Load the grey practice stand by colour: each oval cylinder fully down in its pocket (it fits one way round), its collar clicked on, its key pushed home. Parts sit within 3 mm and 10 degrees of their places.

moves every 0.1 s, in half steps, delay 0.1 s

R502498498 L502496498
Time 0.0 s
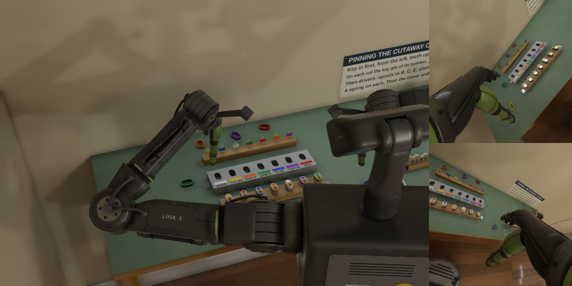C539 R582719510501600500507500600096t515488623i521606624m504606625r487607622l472604602e658671489 L491719515501600500492500400096t515512623i521394624m504394625r487393622l472396602e438705445

B504500505
B513502517
B526504533
B538506547
B546508557
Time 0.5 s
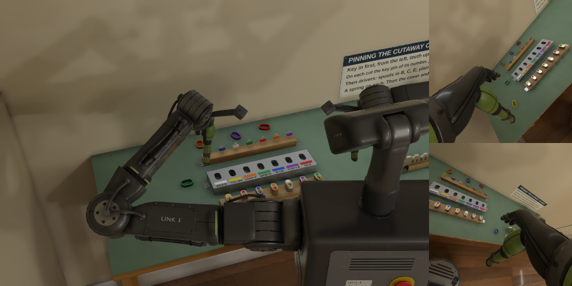C539 R573719519501600501498499600096t515488623i521606624m504606625r487607622l472604602e651672507 L482718516501600501501501400096t515512623i521394624m504394625r487393622l472396602e436704442

B551509564
B552509566
L502496494 B550509563
B543508555
B533506542
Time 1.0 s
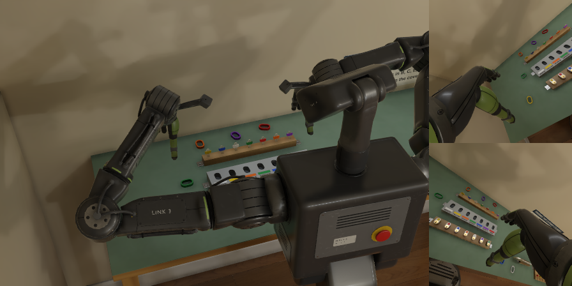C539 R545720546501600500475500597096t515488623i521606624m504606625r487607622l472604602e624671550 L458719522501600500524500403096t515512623i521394624m504394625r487393622l472396602e430705438

B521503527
hold
hold
hold
hold
